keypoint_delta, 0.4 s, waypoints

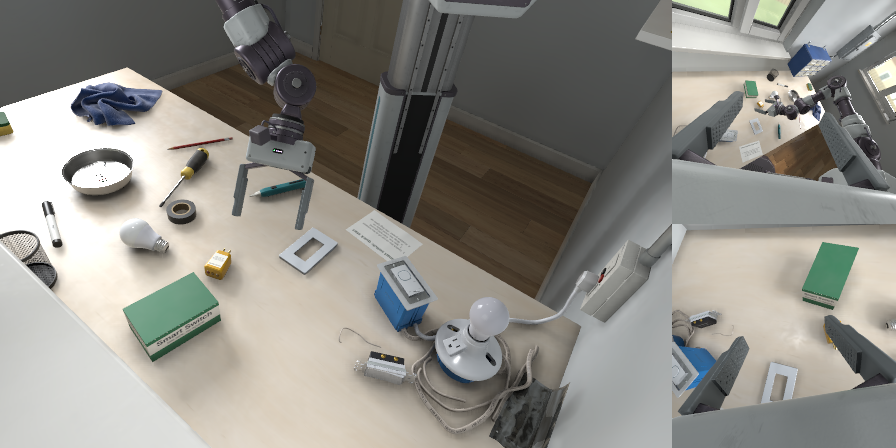R -59 531 553, -12 75 -65, -98 3 21, 104. L 291 -22 514, -87 50 -3, -25 -36 90, 104. Camera 697, 8 70 71, 99 -11 0

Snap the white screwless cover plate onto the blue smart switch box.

R605591550427520497470514591 L500500500500500500500500500
